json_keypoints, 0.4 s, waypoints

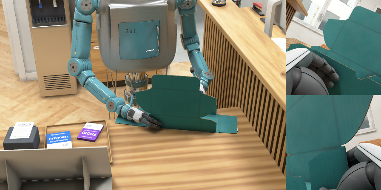R 503 14 816, 27 87 -41, 91 -9 40, 30, tips 20 29 123, 21 76 126, 4 73 126. L 384 173 838, 39 -89 -24, -91 -34 -23, 33, tips 15 -23 124, 21 -72 125, 4 -69 125. Base. Camera 2038 -296 1913, -84 14 -52, 17 99 -1
{"right": {"points": [471.0, -90.3, 866.0, 480.4, 16.4, 806.4, 526.3, 11.7, 826.3], "thumb": [19.9, 29.4, 123.3], "index": [20.5, 76.0, 125.6], "middle": [3.9, 73.4, 125.7]}, "left": {"points": [337.7, 279.8, 867.3, 360.2, 164.3, 831.7, 408.6, 182.1, 844.2], "thumb": [15.2, -22.8, 124.4], "index": [21.0, -72.4, 125.1], "middle": [4.1, -69.4, 124.6]}, "base": [0.0, 0.0, 0.000]}

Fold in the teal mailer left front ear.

{"right": {"points": [470.3, -90.4, 862.6, 477.4, 15.9, 801.1, 527.7, 11.0, 822.9], "thumb": [14.8, 24.1, 124.5], "index": [20.8, 74.4, 125.5], "middle": [4.0, 73.0, 125.3]}, "left": {"points": [333.0, 273.8, 868.3, 360.9, 160.3, 834.2, 398.2, 173.9, 843.8], "thumb": [15.2, -29.5, 124.5], "index": [21.0, -65.8, 125.1], "middle": [4.1, -62.7, 125.3]}}
